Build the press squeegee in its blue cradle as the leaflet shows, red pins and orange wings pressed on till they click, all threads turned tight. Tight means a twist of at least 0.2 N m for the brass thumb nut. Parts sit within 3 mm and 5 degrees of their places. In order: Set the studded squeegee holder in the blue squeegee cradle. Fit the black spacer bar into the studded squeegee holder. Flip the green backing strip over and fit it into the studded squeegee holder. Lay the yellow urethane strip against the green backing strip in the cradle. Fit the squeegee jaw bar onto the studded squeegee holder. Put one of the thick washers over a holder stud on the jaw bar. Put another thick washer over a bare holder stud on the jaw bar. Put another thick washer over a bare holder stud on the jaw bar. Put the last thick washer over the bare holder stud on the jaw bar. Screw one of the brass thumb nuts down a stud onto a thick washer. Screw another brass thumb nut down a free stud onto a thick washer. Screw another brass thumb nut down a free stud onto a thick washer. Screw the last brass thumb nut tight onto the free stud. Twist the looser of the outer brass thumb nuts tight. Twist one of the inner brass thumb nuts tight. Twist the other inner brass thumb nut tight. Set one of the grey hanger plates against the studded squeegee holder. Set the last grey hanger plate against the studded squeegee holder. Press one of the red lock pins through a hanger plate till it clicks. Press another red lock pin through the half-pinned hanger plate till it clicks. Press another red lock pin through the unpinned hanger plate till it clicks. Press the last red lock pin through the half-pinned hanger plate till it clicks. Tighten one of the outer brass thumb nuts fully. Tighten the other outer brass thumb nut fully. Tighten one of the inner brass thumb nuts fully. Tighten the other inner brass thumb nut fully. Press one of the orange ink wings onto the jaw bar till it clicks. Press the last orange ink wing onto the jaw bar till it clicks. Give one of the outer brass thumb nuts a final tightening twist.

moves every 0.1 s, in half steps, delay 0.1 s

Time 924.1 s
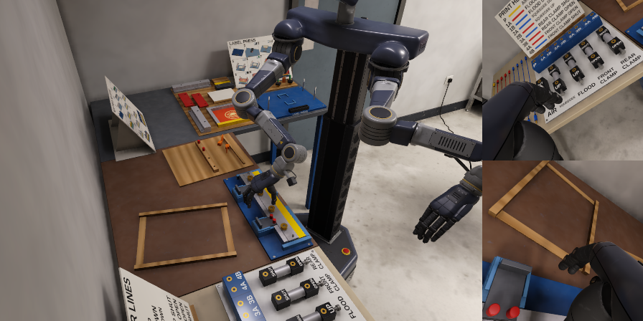C537 R516729494500600500400500492076t516503625i523592626m506595626r490540566l479539559e504661560 L634684421500600501591500541096t515512623i521394624m504394625r487393622l472396602e597631470

R413498584500520500500t499512500i500488500m500488500e439504576
R413500590500520500500t500513500i500488500m500488500e444506584
R416500593500520500500t500510500i500488500m500488500e449504588
R420500599500520500500t500509500i500488500m500488500e457502591
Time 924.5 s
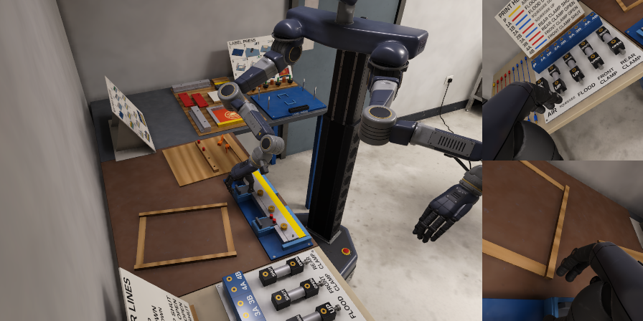C537 R499729510500600500400500505052t515515625i523582625m506583626r490540566l479539559e490661577 L634684421500600501591500541096t515512623i521394624m504394625r487393622l472396602e597631470

R423500602502522501500t500509500i500488500m500488500e465500594
R427502603502522501500t500504499i500497500m500497499r500500499e473498594
R433502606500520500500t502524493i499488497m500488496r500500497l500501498e480496597
R436502609500520500500t500503499i500498499m500497499r500500499l500501500e486492599
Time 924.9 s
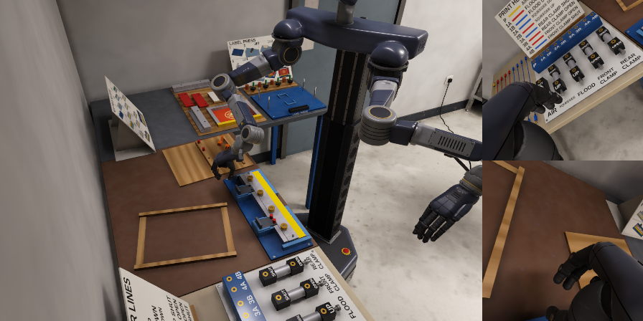C537 R480730535500600500403501523028t515526624i523569625m506570625r490540566l479539559e482662598 L634684421500600500591500542096t515512623i521394624m504394625r487393622l472396602e597631470

R439502612500522500500t502521493i499488497m500488497r500500499l500501499e492490599
R444500614500522500500t499491503i501502502m500502502r500500502l501500502e501488598
R448500615502520501500t501510497i500495499m500495499r500500499l501500500e510486597
R454502617502520501500t499487504i501505502m500505502r500500501l500500501e517484595
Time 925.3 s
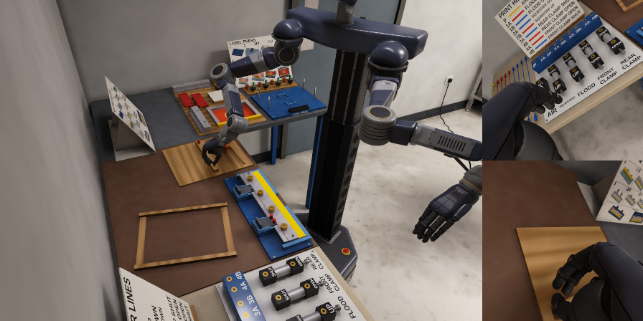C537 R467730559500600499408501538009t516538622i523562624m506562624r490540566l479539559e480659621 L634684421500600500591500542096t515512623i521394624m504394625r487393622l472396602e597631470

R460504619500520500500t499491502e522480593
R464502619500520500500l500500501e527478590
R468502618500520500500e534478584
R474502608500518500500e536480572
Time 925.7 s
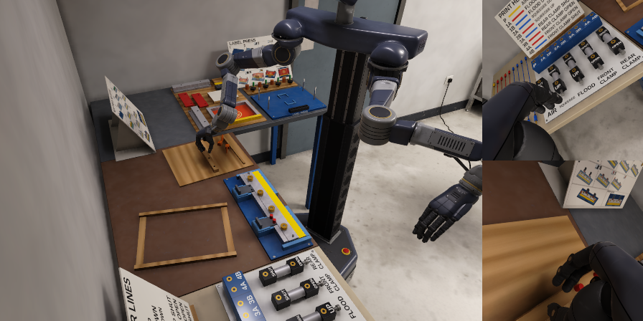C537 R458731585500600499415501552021t515529624i524565625m506565625r490540566l478539560e485655643 L634684422500600500591500541096t515512623i521394624m504394625r487393622l472396602e597631470

R481506589501514498500e531482556
R490516558502510501500
R496522528
R499516508
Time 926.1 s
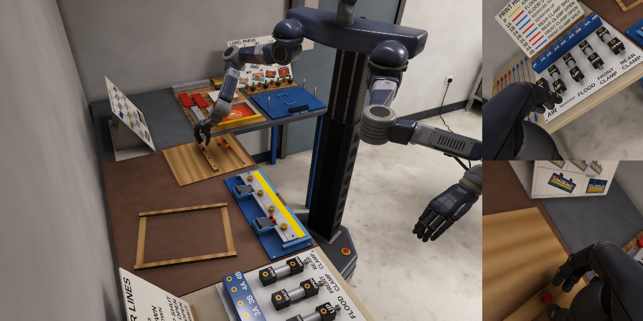C537 R454733602500600500420501560022t515528624i524565626m506565625r490540566l478539560e492652656 L634684422500600500591500542096t515512623i521394624m504394625r487393622l472396602e597631470

hold
hold
hold
hold
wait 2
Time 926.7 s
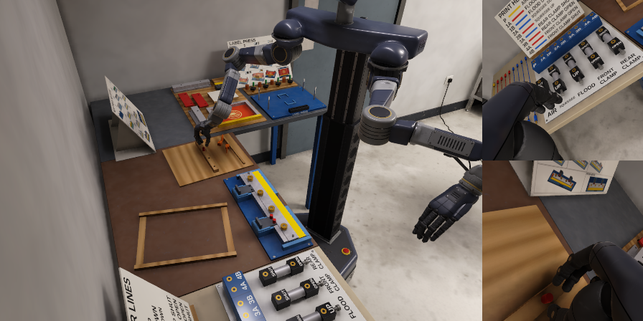C537 R454735602500600500420500560022t515528624i524565626m506565625r490540566l478539560e493653656 L633684422500600500591500541096t515512623i521394624m504394625r487393622l472396602e597631470

hold
R502500501
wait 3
R502508501
R502520501
R502522501500502500500
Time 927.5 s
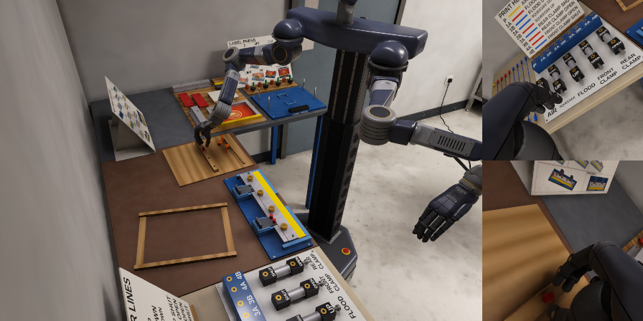C537 R454736602500600500420500560022t515528624i524565626m506565625r490540566l478539560e493653656 L634684422500600500591500541096t515512623i521394624m504394625r487393622l472396602e597631470

R502520501
R502518501
R502516501
R502510501
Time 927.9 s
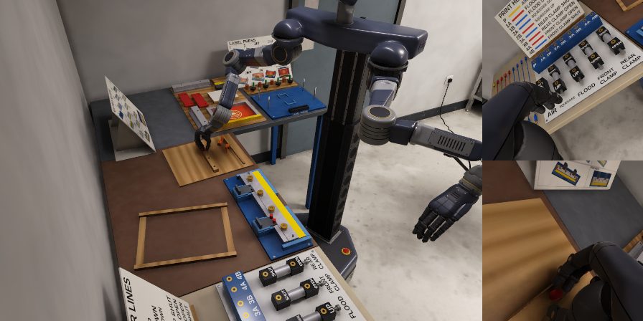C537 R454741602500600500420500561022t515528624i524565626m506565625r490540566l478539560e493656654 L633684422500600500591500541096t515512623i521394624m504394625r487393622l472396602e597631470

hold
hold
Rt500504500i500495500m500497500
Rt500505500m500496500
Rt500505500i500494500m500496500
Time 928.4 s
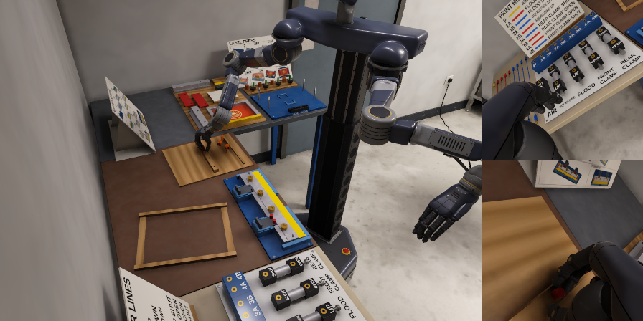C537 R454742601500600500420500561019t515530624i524563626m506564625r490540566l478539560e493657654 L634684422500600500591500541096t515512623i521394624m504394625r487393622l472396602e597631470

Rt500504500i500494500m500496500
Rt500504500i500494499m500496500
Ri500494499m500496500
Rt500504500i500496500m500496500
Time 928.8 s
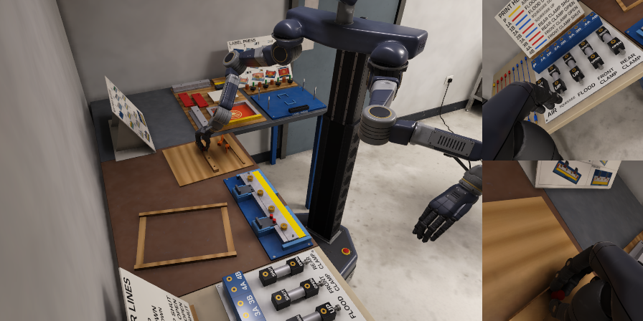C537 R454742601500600500420500561009t515534624i524557626m506560625r490540566l478539560e493657654 L634684422500600500591500541096t515512623i521394624m504394625r487393622l472396602e597631470

Rt500502500i499499500m500499500
Rt501508497i498497498m500497498r500500498l501500498
Rt502514495i498494497m500494497r500500497
Rt502516494i498492497m499493496l501500497
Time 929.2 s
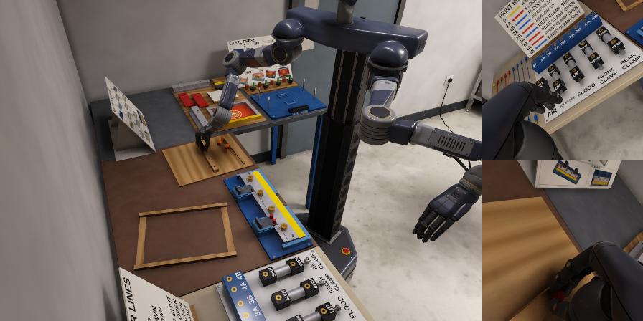C537 R454742602500600500420500561005t515536624i523555625m506558625r490540565l479539559e493657654 L634684422500600500591500541096t515512623i521394624m504394625r487393622l472396602e597631470

Ri498491497m499492497r500500497
Rm499492496r500500497l501500497
hold
Rt501514495r500500497l500500498
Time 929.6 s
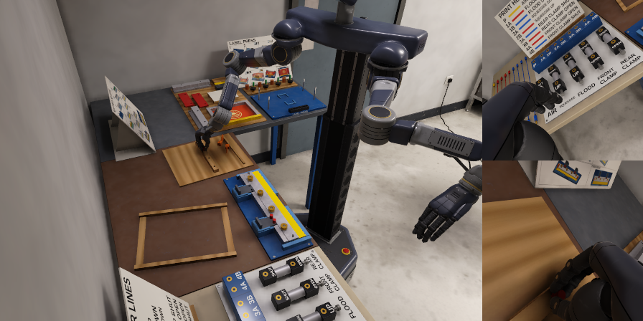C537 R454742601500600500420500561003t515538624i523555625m505558625r490540561l479539556e493657654 L633684422500600500591500541096t515512623i521394624m504394625r487393622l472396602e597631470

R501496503l500500498
R501482503e493486502
R504466499500498500500r500501497l500501498
R513460488500492500500
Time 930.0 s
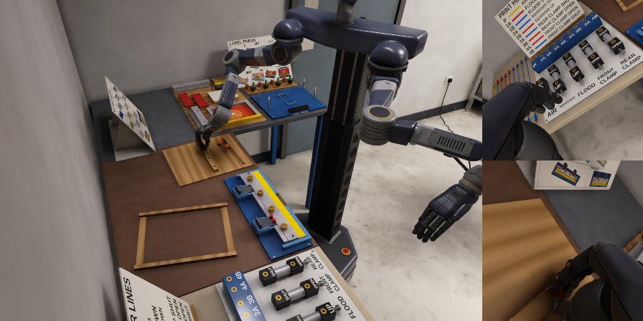C537 R454739601500600500420500560003t515538624i523554625m505557625r490540559l479540553e493656654 L633684422500600500591500541096t515512623i521394624m504394625r487393622l472396602e597631470

R523462472500486500500
R540468446500474500500r500501499l500501499e481490481
R557472425500462500500e473492467
R568478410500456500500e469500455
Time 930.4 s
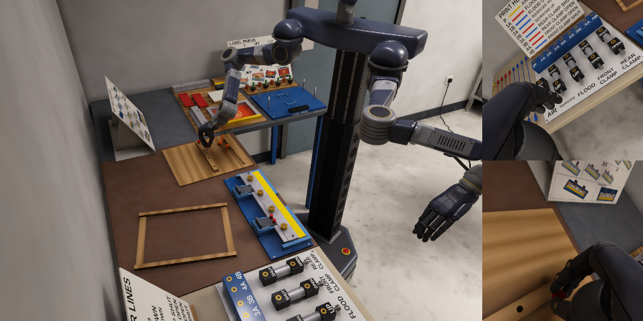C537 R461731592500600500412500547003t515538624i523554625m505557625r490541557l478541552e491652654 L634684422500600500591500542096t515512623i521394624m504394625r487393622l472396602e597631470

R573482403500452500500r499501499l500501499e467506444
R574484401500450500500e468510434
R573486403500452500500e471512428
R575488404498452499500e473512420
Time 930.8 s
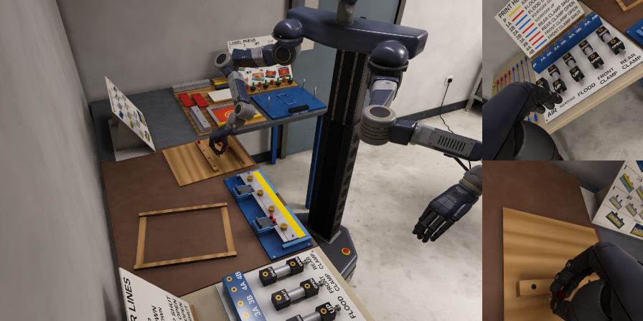C537 R477728571500600501401500513003t515538624i523554625m505557625r490542556l478542551e484653642 L634684421500600500591500541096t515512623i521394624m504394625r487393622l472396602e597631470

R575490402498450499500e477512415
R574492401498450499500e483510411
R574494401498452499500e491510407
R573496403500452500500e495508407
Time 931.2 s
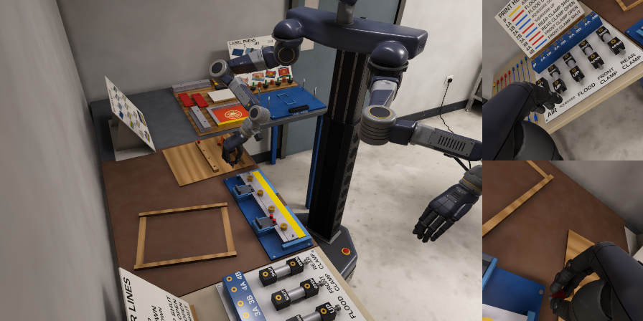C537 R491726551500600500402500480003t515538624i523554625m505557625r490542556l478542551e479656623 L634684421500600500591500541096t515512623i521394624m504394625r487393622l472396602e597631470

R572500405500452500500e501506409
R564506415498456499500e507504422
R554514432498464499500e510504438
R533524461498478499500e509508463
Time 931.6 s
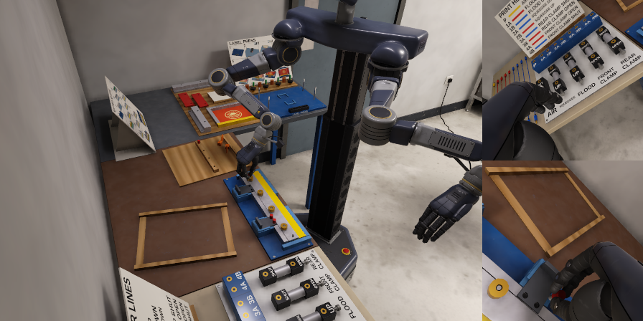C537 R508727528500600501417501444003t515538624i523554625m505557625r490542556l478542551e479657603 L634684421500600500591500541096t515512623i521394624m504394625r487393622l472396602e597631470

R512530485
R503520499498498499500
hold
hold
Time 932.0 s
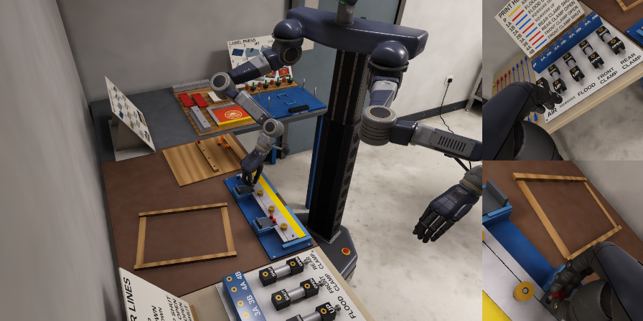C537 R511732524500600500422500438003t515538624i523554625m505557625r490542556l478542551e481660597 L634684421500600500591500541096t515512623i521394624m504394625r487393622l472396602e597631470

hold
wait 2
R497500503t500514495r500501500
hold
R499498504
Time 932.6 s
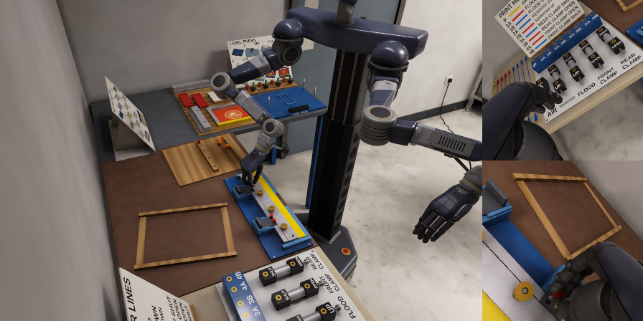C537 R511732524500600500421500438003t514538624i523554625m505557625r490542556l478542551e481659598 L634684421500600500591500541096t515512623i521394624m504394625r487393622l472396602e597631470

hold
hold
hold
R499502502503500499500
R499506502506500494500
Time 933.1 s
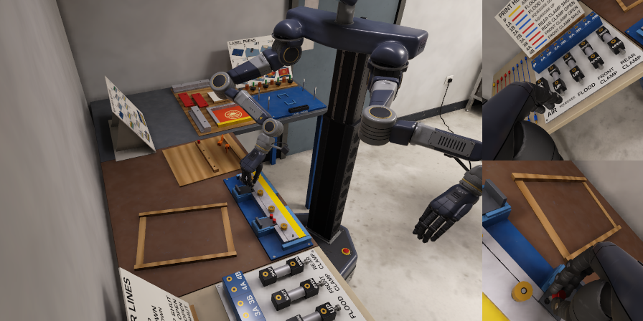C537 R511731525500600500421500438003t514538624i523554625m505558625r490543556l478542551e481659598 L634684421500600500591500541096t515512623i521394624m504394625r487393622l472396602e597631470

R501508503506500494500
R501510504
R501510503
R501510503
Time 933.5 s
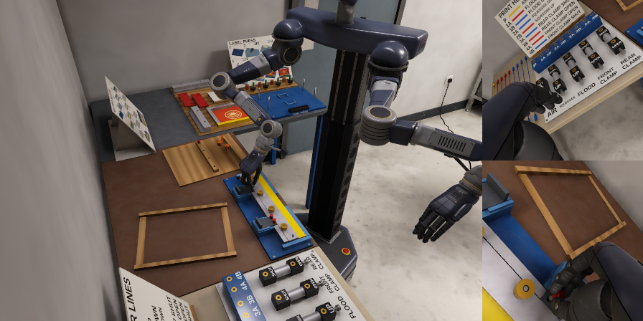C537 R511733525503600504421505438003t514538624i523554625m505558625r490543556l478542551e481660598 L634684421500600500591500541096t515512623i521394624m504394625r487393622l472396602e597631470

R501510503
R501510504
R501508504
Rt503513495m500491496
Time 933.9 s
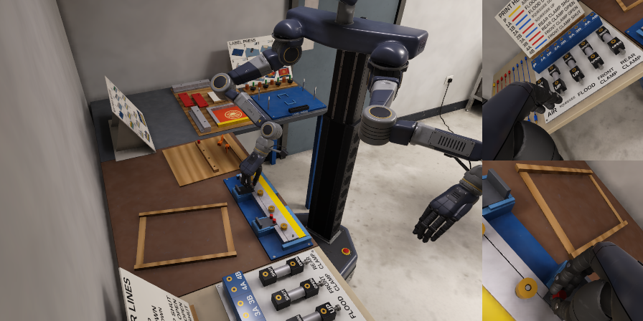C537 R511735525503600504422505438002t513538623i523553625m505558625r490543556l478542551e481661598 L634684421500600500591500541096t515512623i521394624m504394625r487393622l472396602e597631470

R499500502
hold
hold
hold
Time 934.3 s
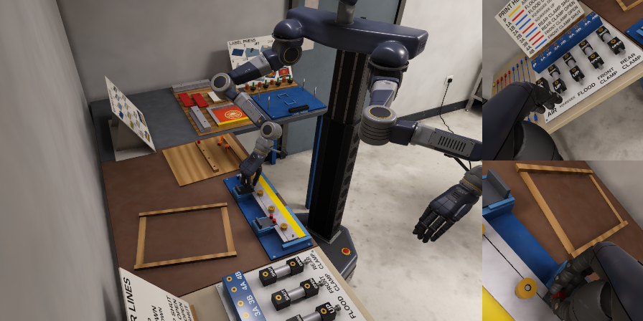C537 R511735525503600504422505438002t514538623i523553625m505558625r490543556l478542551e481661598 L634684421500600500591500541096t515512623i521394624m504394625r487393622l472396602e597631470

hold
hold
R502506505t503516494i499493497m500490495
R504512506t503520492i498491496m500488494
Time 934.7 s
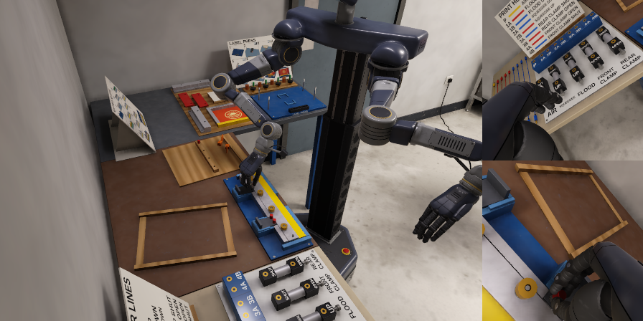C537 R511735525503600504422505438002t514538623i523553625m505558625r490543556l478542551e481661598 L634684421500600500591500541096t515512623i521394624m504394625r487393622l472396602e597631470

R504518506t503521492
R506520506m500487494
R506518506501500498500i498491496
R506522508
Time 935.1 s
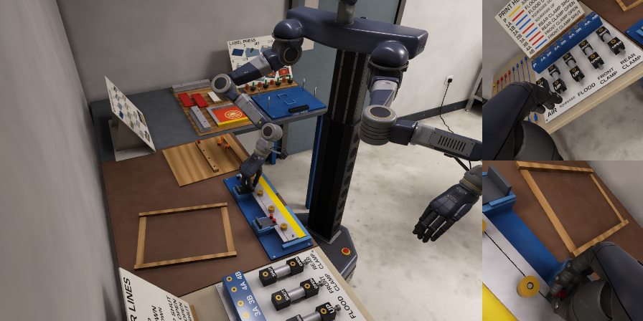C537 R511737525503600503421504438001t514539623i523552624m505558624r490543556l478542551e482662598 L634684421500600500591500541096t515512623i521394624m504394625r487393622l472396602e597631470

R506520508
Rt504521491m501488495
R504516506
hold
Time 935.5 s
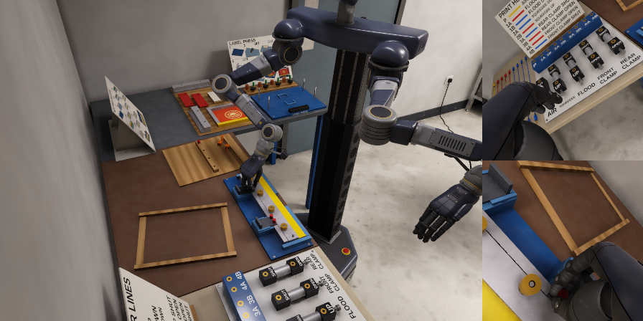C537 R511738525503600503421504438000t514539623i523551624m505558624r490543556l478542551e482662598 L634684422500600500591500542096t515512623i521394624m504394625r487393622l472396602e597631470

hold
R506520506
R506524508
R506524508
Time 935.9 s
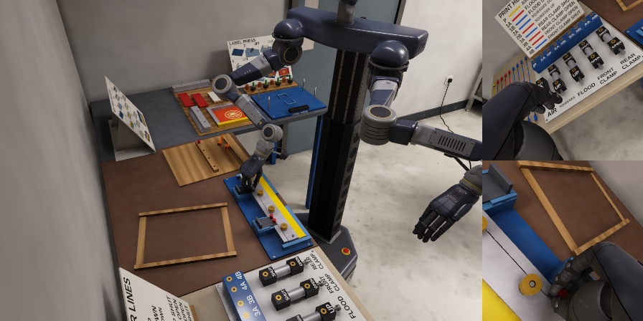C537 R511738525503600503421504438000t514540623i523551624m506559624r490543556l478542551e482663598 L634684422500600500591500541096t515512623i521394624m504394625r487393622l472396602e597631470

R506524508
hold
hold
R504508506
R503498503503500497500t503516494i499494498m499491497
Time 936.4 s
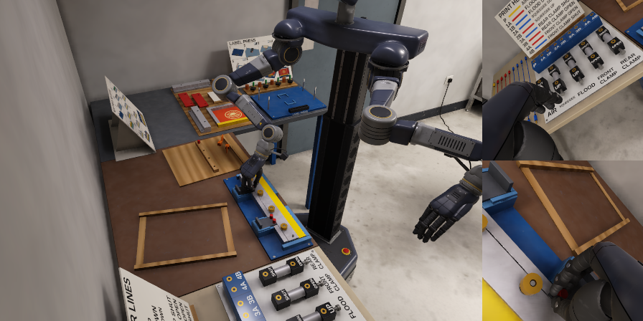C537 R511738525503600503421504438000t514539623i523551624m507559624r490543556l478542551e483663598 L634684422500600500591500541096t515512623i521394624m504394625r487393622l472396602e597631470

R501498503t501505498i499498499m500496499
Rt500499500i500500499m500500499
R502498505t500498500i500502499m500501499
Rt500497500i500503500m500503499
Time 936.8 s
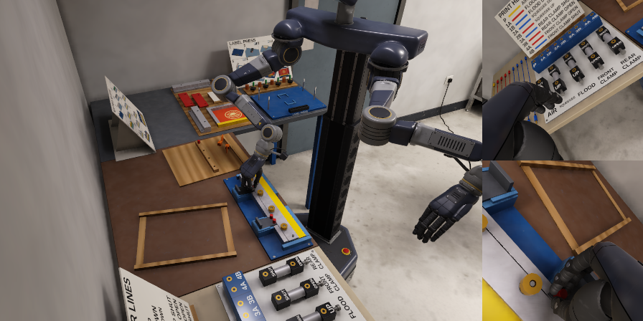C537 R511738525504600505421506439003t514538623i524552624m506560625r490543556l478542551e482663598 L634684421500600500591500541096t515512623i521394624m504394625r487393622l472396602e597631470

Rt500496500i500503500m500503500
Rt500493501i500509501m501505501r500498504l500498503
Ri500511501m501505501r500499504l501497505
Rt501495501i500512502m500505501r500498507l501498506
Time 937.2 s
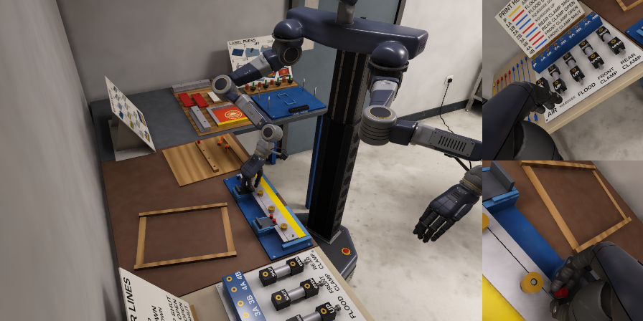C537 R512738525504600505421506439014t514533624i524559624m507565625r490541558l478541552e483663598 L634684421500600500591500542096t515512623i521394624m504394625r487393622l472396602e597631470

Ri499505501
Rr500499505l500500504
Rr500500502l500500502
Rr500500502l500500502
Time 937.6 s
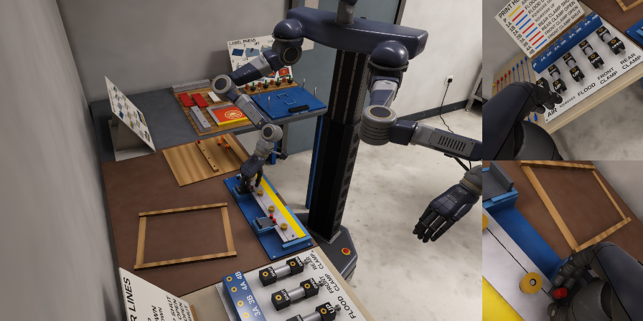C537 R511738525504600505421506439023t515529624i523566625m506569625r490540564l478539558e482663598 L634684421500600500591500541096t515512623i521394624m504394625r487393622l472396602e597631470

Ri501500500
Rr500500501
R499498502t500499500i501501500m500501500
R499484504e495488496
R495468509500504500500m500499500e490482503
R480468531499514502500t500499500m500496500e489488524
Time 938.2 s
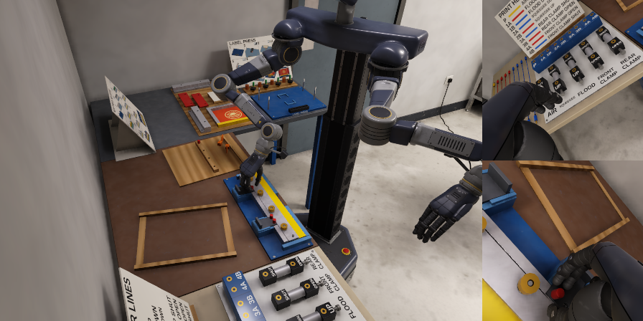C537 R511736526504600505421506439024t515528624i524566625m506570625r490540566l478539559e482662598 L634684421500600500591500541096t515512623i521394624m504394625r487393622l472396602e597631470

R465480556499526502500i500499500e490494547
R448486579498536499500e490492569
R437488592498544499500e493492585
R433492599499548502500e500494589
